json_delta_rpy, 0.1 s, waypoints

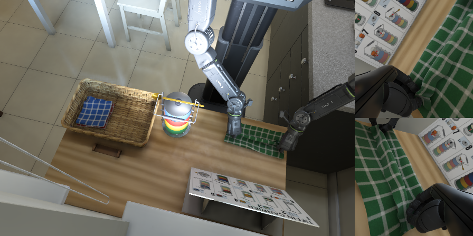R 356 48 17, -16 -8 -98, 89 42 -18, 0, tips 13 38 102, 19 46 104, 4 45 103, -8 36 47, -18 35 43. L 379 279 20, -10 16 -98, -95 29 14, 0, tips 13 -35 102, 19 -46 105, 5 -46 103, -8 -36 47, -18 -35 43. Base. Camera 839 -158 1069, -42 -6 -91, -22 97 4

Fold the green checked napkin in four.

{"right": {"position": {"x": -4.2, "y": -0.2, "z": -0.5}, "rotation": {"roll": 0.0, "pitch": 0.1, "yaw": 0.0}, "grip": 0.01, "thumb": {"thumb_x": 0.8, "thumb_y": 2.1, "thumb_z": -0.8}, "index": {"index_x": 0.3, "index_y": -1.7, "index_z": -0.2}, "middle": {"middle_x": 0.9, "middle_y": 0.1, "middle_z": 0.1}, "ring": {"ring_x": -0.1, "ring_y": -0.7, "ring_z": 0.7}, "little": {"little_x": 0.5, "little_y": -0.7, "little_z": 0.8}}, "left": {"position": {"x": -5.0, "y": 0.2, "z": 0.1}, "rotation": {"roll": -0.1, "pitch": 0.2, "yaw": -0.1}, "thumb": {"thumb_x": 0.3, "thumb_y": -3.7, "thumb_z": -1.3}, "index": {"index_x": -0.7, "index_y": 2.4, "index_z": -0.9}, "middle": {"middle_x": 0.4, "middle_y": 1.2, "middle_z": -0.4}, "ring": {"ring_x": 0.0, "ring_y": 0.6, "ring_z": 0.4}, "little": {"little_x": 0.2, "little_y": -0.2, "little_z": 0.3}}, "base": {"forward": 0.0, "left": -0.2, "turn_left": 0.0}}
